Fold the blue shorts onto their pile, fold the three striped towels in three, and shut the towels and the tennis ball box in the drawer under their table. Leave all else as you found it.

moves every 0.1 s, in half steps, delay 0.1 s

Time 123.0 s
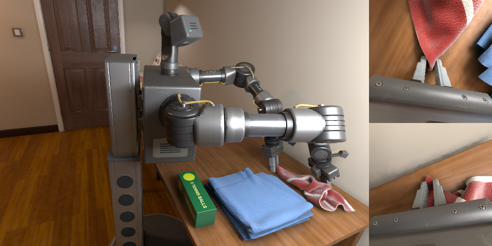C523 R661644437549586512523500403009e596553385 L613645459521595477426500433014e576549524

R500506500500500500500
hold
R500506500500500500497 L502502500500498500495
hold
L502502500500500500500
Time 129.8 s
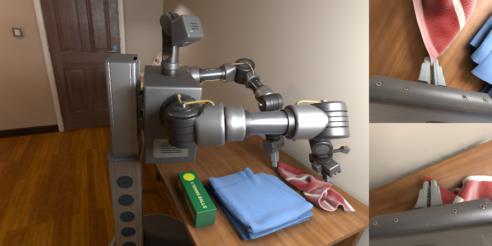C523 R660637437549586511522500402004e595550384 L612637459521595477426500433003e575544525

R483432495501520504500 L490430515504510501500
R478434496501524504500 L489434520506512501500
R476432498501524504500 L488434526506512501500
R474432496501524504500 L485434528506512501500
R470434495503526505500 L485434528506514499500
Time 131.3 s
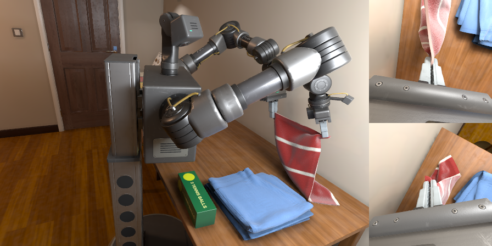C523 R638584436540591494458512410004e581508389 L604584479518598489409512460003e556503536

R467438501507526505500e466454511 L493438521511512498500
R465438500507526505500e460452512 L494436521509514497500
R467438501508524503500e460456510 L494436521509514497500
R467434503508524501500e458456509 L494434521509512497500
R467436503508522501500e456456509 L495436517509510497500
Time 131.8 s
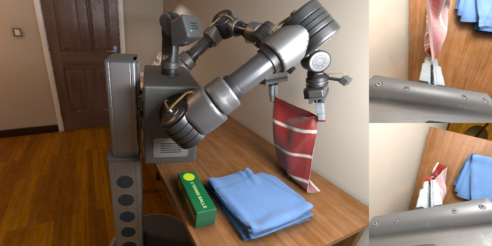C523 R628565436535593492437517424004e569493392 L603565485519598494405517473003e545491534

R469434503508522499500e456460507 L495436517509512495500
R469434503508522499500e454460509 L495436517509512493500
R469436505509522497500e452462510 L495436517509512493500
R469436505509522497500e456468509 L497436518507512495500
R469436505508522499500e455468513 L497436516507512495500
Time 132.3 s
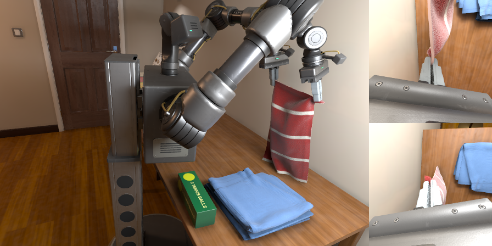C523 R620548437535593492424524440004e556482394 L602548490524597499404524485003e535482531

R469436505506520499500e451468516 L497438516509512495500
R469436505507520497500e451472516 L498436514509512493500
R467436505509522497500e457478515 L497436516507510493500
R468438507509522497500e454478521 L498438514507510495500
R475450506506518499500e454480523 L498448510507510497500
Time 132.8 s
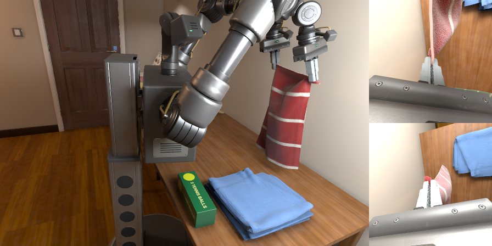C523 R612532439536593492415528455003e546476397 L601532493528596503404529495003e528476526

R483466503504512499500e467488517 L501464506507508497500
R492480501 L501482504
hold
R502500500
hold
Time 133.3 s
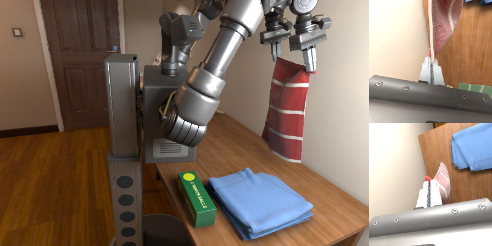C523 R609526440536593491412530462003e539473401 L601526495530595505405530500003e524474521

R500500502500502500500
hold
hold
hold
hold
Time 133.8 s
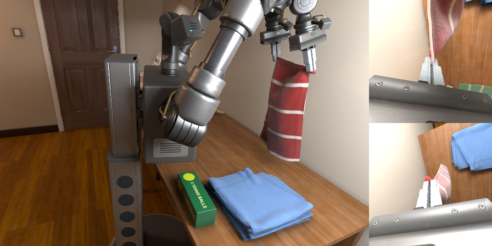C523 R609526440536593491412530463003e539473402 L601526495530595505405530500003e524474521

hold
hold
hold
hold
hold
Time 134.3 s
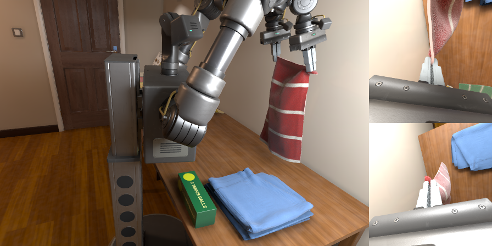C523 R609526440536593491412530463003e539473402 L601526495530595505405530500003e524474521

hold
hold
hold
hold
hold
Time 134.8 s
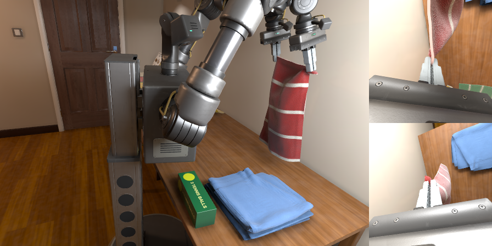C523 R609526440536593491412530463003e539473402 L601526495530595505405530500003e524474521

hold
hold
hold
hold
hold
hold
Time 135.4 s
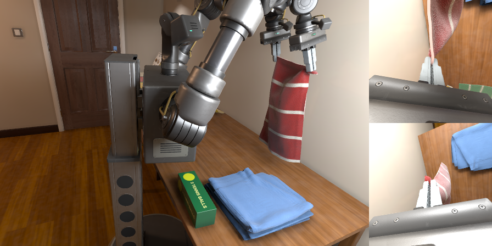C523 R609526440536593491412530463003e539473402 L601526495530595505405530500003e524474521

hold
hold
hold
hold
hold
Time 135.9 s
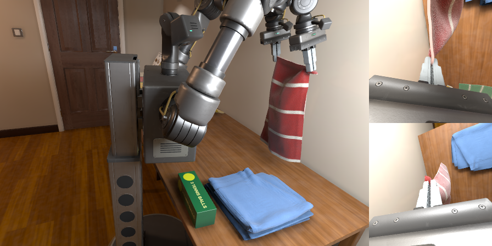C523 R609526440536593491412530463003e539473402 L601526495530595505405530500003e524474521

hold
hold
hold
hold
R498500498507506505500 L500498502496490501500
R499500496512512512500 L499498504493478505500
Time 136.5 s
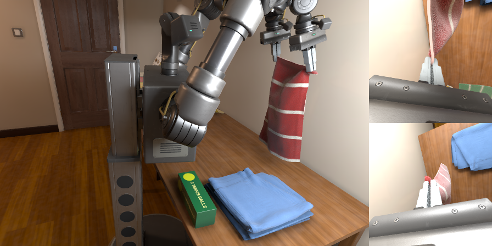C523 R609526440535593491412530463003e539473402 L601526495530595504405530499003e524474521

R503500494516516515500 L499500504492474509500
R503502494516516515500e511504492 L502502502492474509500
R501500494514516514500 L500500502491472507500e507502481
R499498496514514512500 L497500504491474507500
R498498498509508508500 L497498506495484505500
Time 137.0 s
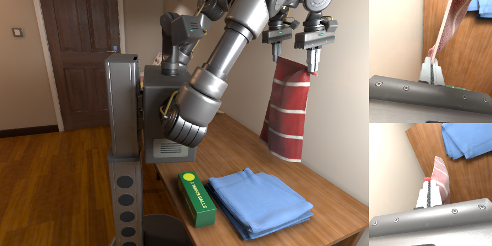C523 R609526438522598502404522481003e543475399 L601526496522598503406522472003e526475516

L500500502e499498494
L500500500500498500500e494496499
hold
hold
hold
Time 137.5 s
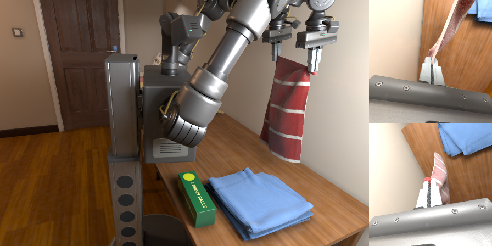C523 R609526438521598503404521482003e544475399 L601526496521598503407521469003e526475516

hold
hold
R498500498
hold
R498498500500502500500
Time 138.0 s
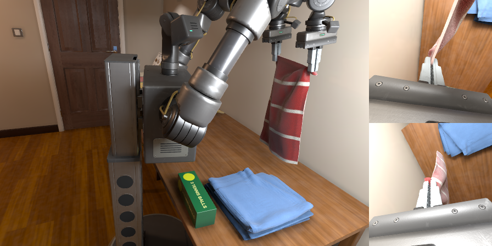C523 R609526438521598503404521482003e544475398 L601526496521598503407521469003e526475516

hold
hold
hold
hold
hold
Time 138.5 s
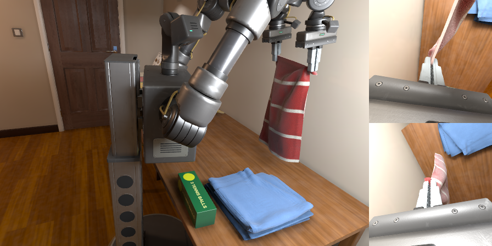C523 R609526438521598503404521483003e544475398 L601526496521598503407521469003e526475516

hold
hold
hold
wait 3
B499500499
B497500493
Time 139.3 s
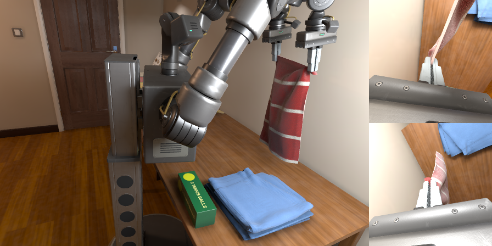C523 R609526438521598503404521483003e544475398 L601526496521598503407521469003e526475516

R500500498 B494500484
B491500475
L499498496 B487500467
R497498495 B484501459
B481501451
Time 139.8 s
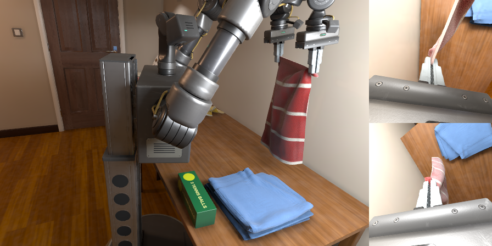C523 R605526428521598501403521489003e536475393 L600526487521598501405521476003e527475511

R496498497 L496498497 B479501446
B477501441
L498500500 B475502434
R496500497 B473502429
B470502425
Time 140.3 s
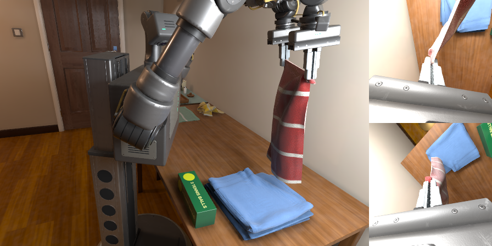C523 R582526396520598496403521513003e504475378 L592526454520598496402520499003e527475494

B469502423
B469502421
L498498502 B469502421
B469503419
B469503420
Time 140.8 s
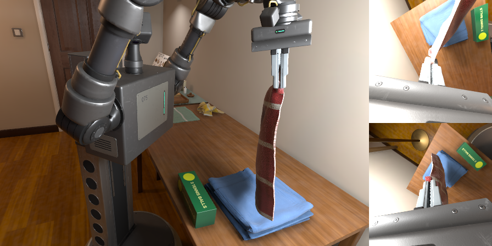C523 R544526366519598490412521542003e464475372 L571526418519598490406520529003e521475476

L500500500500502500500 B469503423
L498498502 B471502428
B473502431
B474502433
R504500501 B475502437
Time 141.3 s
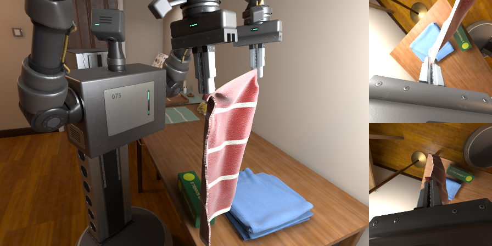C523 R501526350515598485427521565003e427475378 L542526391515598485419521555003e511475461

B478502444
L500498502 B481502452
L504500503 B484501459
B486501466
R506500501 B489501473
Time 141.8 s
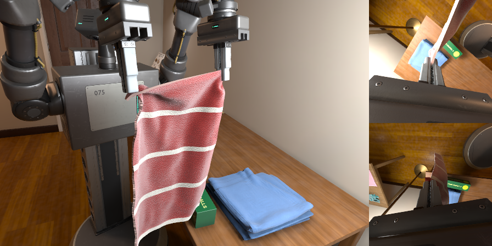C523 R471526346512598483442521578003e405475387 L519526379512598483431521570003e503475454

B493501480
L500500502 B497501489
L504500501 B498501496
R504502501 B498501504
B496501513
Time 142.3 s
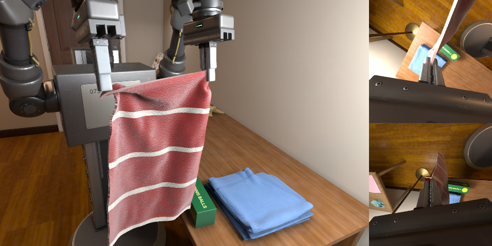C523 R463526346511598482445521581003e401475390 L513526377511598482435521573003e501475453

L499498504500500500500 B493501522
R499498504 B491501530
L501498504 B488500538
R504498503 B486500544
B484500552
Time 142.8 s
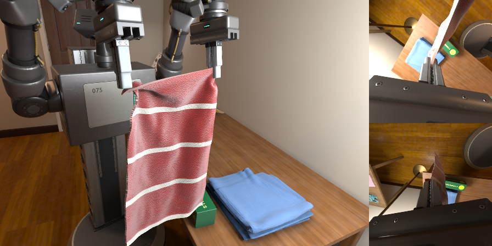C523 R472526353512598483439521576003e406475392 L519526389512598483429520567003e500475464

L499500504 B482500559
R498500502500498500500 L499500504500498500500 B480499565
B479499570
R500498502 B477499575
B475499580
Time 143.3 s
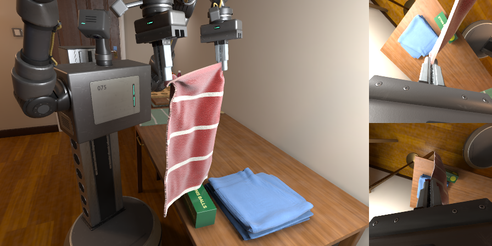C523 R490526375516598486424521562003e417475399 L529526420515598486416520551003e495475489

L498498502 B475498584
R498500502 B474498589
B473498589
B472497588
B472497590
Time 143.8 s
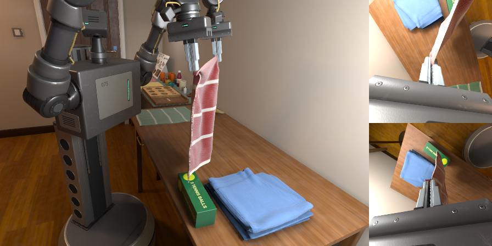C523 R507526412519598491409521537003e430475413 L531526465519598491405520524003e478475521

L498498500 B472497588
B473497586
B473497585
B474497580
B475497578
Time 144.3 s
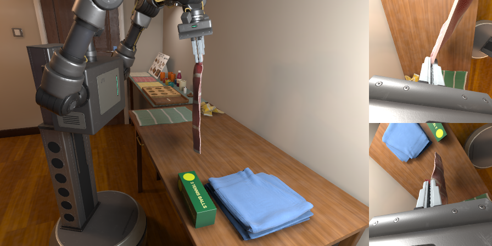C523 R512526454521598498402521506003e439475431 L518526513520598498402520492003e450475549

B476497573
B477497568
B479498561
L501500496 B481498555
R501500496 B484498549
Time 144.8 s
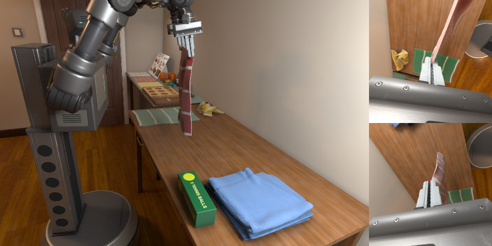C523 R506526491521598504404521479003e442475449 L495526549520598503408520466003e420475565

B486498543
B487498537
R500500498 B489498530
B492499523
B495499517
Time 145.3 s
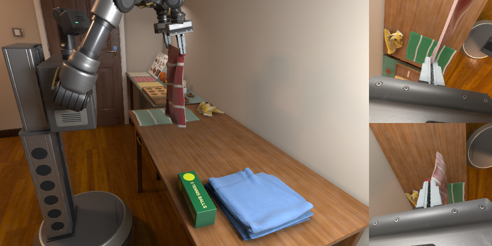C523 R497526511520598507409521464003e441475459 L477526566519598507415520452003e401475570

R505500497 L505500497 B497499510
hold
hold
hold
R498500500
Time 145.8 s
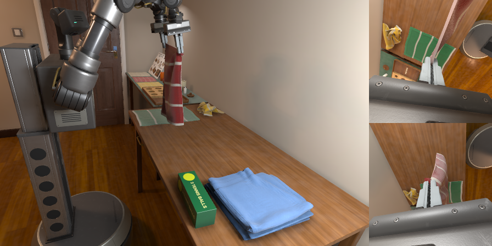C523 R495526514519598508410521461003e440475460 L474526568519598507416520449003e397475570

hold
hold
hold
B500500500
hold
